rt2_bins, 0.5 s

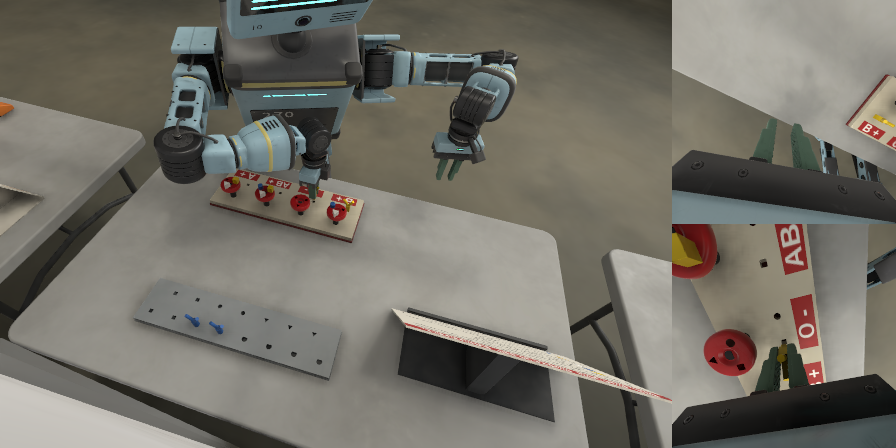R 327 35 63, 0 0 -100, -91 42 0, 11. L 406 386 182, 0 1 -100, -18 -98 -1, 21. Base. Camera 1008 -37 788, -60 13 -79, 14 99 6

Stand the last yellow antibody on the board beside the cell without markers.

0 128 128 125 128 128 128 255 128 128 128 128 128 128 205 128 128 128
